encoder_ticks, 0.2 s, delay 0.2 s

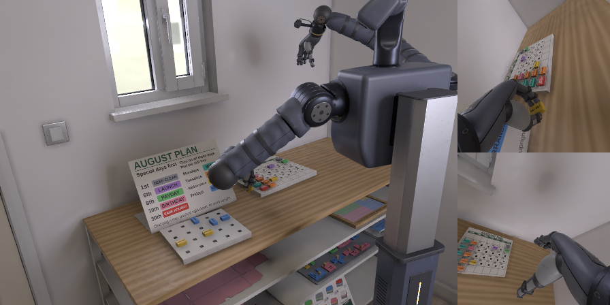R joints 108 18 -72 77 -110 97 -125, 613 -55 576, 0 0 -100, 100 0 0, 96, tips 15 -12 123, 21 106 124, 4 106 125, -13 107 122, -28 104 102. L joints 14 54 -32 98 68 -44 -23, 497 281 90, 5 -5 -100, -76 65 -7, 17, tips 15 -30 124, 24 -62 125, 6 -63 125, -10 -43 56, -22 -42 51. Torso joints 825. Base. Camera -792 726 745, 90 -26 -34, -29 -95 -6
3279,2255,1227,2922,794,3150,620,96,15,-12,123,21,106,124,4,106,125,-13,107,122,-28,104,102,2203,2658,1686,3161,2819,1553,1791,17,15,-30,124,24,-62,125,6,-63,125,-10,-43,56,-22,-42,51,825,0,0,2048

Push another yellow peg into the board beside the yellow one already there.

3279,2256,1228,2922,794,3150,620,96,15,-12,123,21,106,124,4,106,125,-13,107,122,-28,104,102,2299,2461,1667,3099,2489,1466,2102,2,16,-43,120,23,-55,122,6,-56,122,-10,-42,56,-22,-42,51,825,0,0,2048
